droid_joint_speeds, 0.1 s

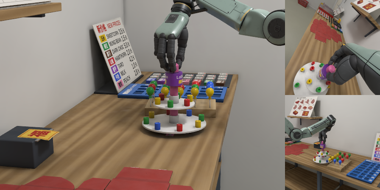R joints 22 35 80 40 -111 -76, 650 -100 1059, 0 0 -100, 35 94 0, 25, tips 20 33 148, 31 77 150, 8 78 150, -13 49 80. Torso joints 777. Base. Camera 317 1330 1324, 28 -93 -24, -96 -29 -2

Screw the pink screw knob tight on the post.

[0.02, -0.18, 0.34, -0.06, 0.19, 0.50, 0.93, 0.009, 0.108, -0.034, -0.010, -0.051, -0.014, -0.005, -0.051, -0.019, 0.000, 0.000, -0.021, -0.001, 0.000, 0.000, 0.00]
